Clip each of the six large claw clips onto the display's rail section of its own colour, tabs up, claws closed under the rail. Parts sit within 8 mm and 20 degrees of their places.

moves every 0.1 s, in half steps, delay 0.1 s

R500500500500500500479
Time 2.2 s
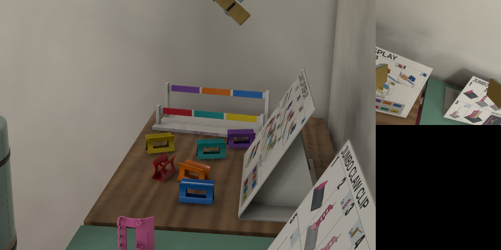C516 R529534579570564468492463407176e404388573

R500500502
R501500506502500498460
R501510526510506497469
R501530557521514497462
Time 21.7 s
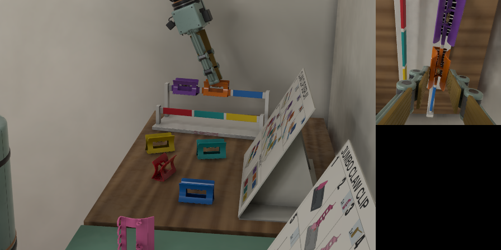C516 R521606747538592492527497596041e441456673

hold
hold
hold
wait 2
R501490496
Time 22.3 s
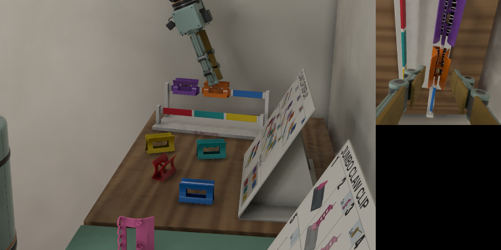C516 R521606747538592492527497596052e441456673

R500478488
R497466463501498496500
R493462432501498494500
R489468404501498492500
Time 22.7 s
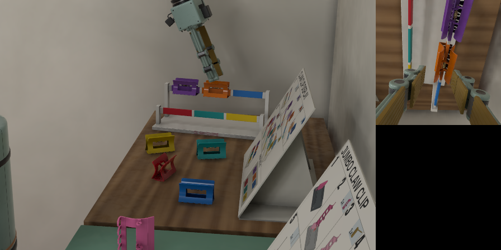C516 R520600740540591493526496597052e439448668

R487478387501498492500
R486490379501498494500
R486496377503498496500
R488500375503498496500
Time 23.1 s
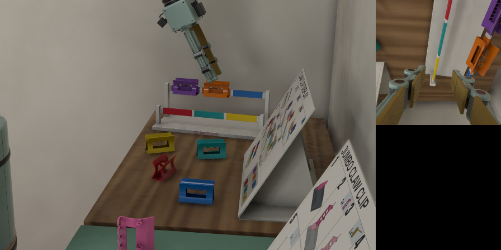C516 R517597715546589498522491597052e436432653

R488504375502498498500
R486508377502498500500
R488510377501498504500
R488512377499498506500
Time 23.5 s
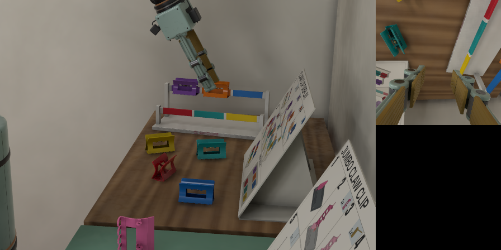C516 R514598686546588503519486597052e437422640

R488514377499498506500
R486516377499498506500
R486518375497500508500
R486520375497500510500
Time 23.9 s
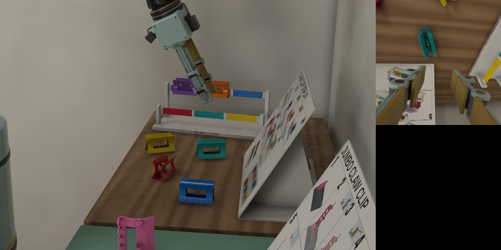C516 R512601664544590505517486598052e441417626

R486522377495500509500
R486524377495500509500
R486526377493502509500
R488528375493502507500
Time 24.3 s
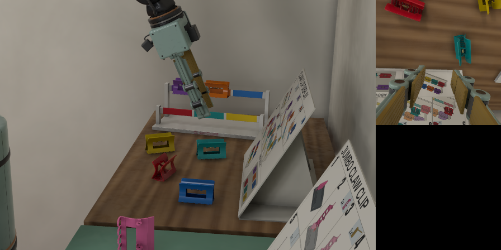C516 R509604639538592504517489598052e447414613

R488530377493502507500
R486532377491502507500
R486534377491502507500
R488536379489502505500
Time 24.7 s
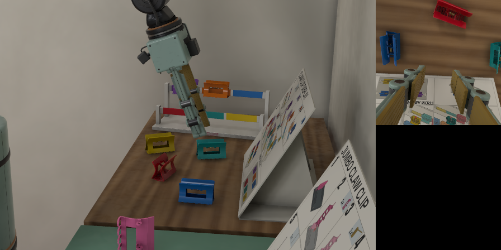C516 R506610614533594501517492598052e456415601

R490538382489502505500
R489540400489502505500
R493540418490504503500
R496532451
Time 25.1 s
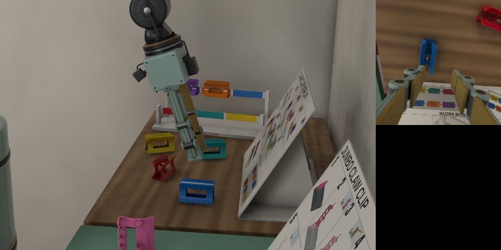C516 R503619591530595497518498598052e467420591

R501520478
R503510494
hold
hold
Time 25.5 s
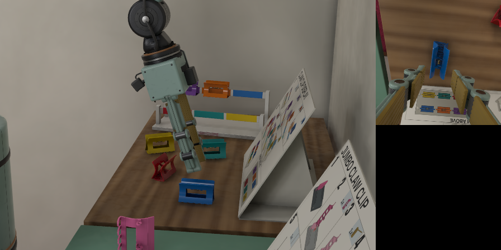C516 R503620590530595495519499598052e470422591

hold
R500518500
R500536500
R500544500
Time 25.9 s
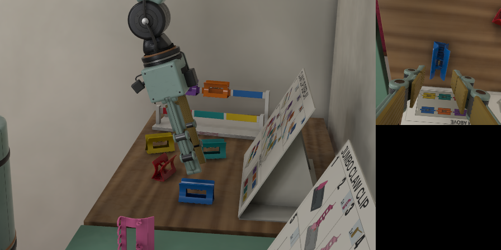C516 R503624590530595494519500598052e474426593

R500536500
R500526500500500500500
R500518500
hold
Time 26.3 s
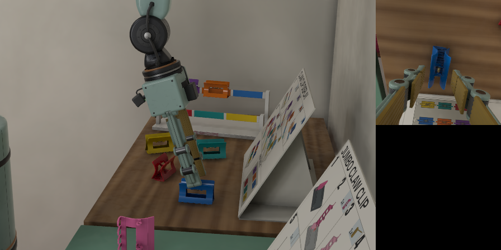C516 R503630590530595494519500598052e480432595

hold
hold
R500500500500500500472
hold
hold
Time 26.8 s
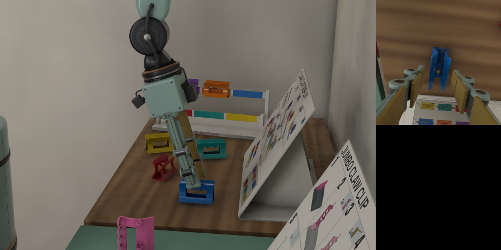C516 R503630590530595494519500598049e480432595

hold
hold
hold
hold
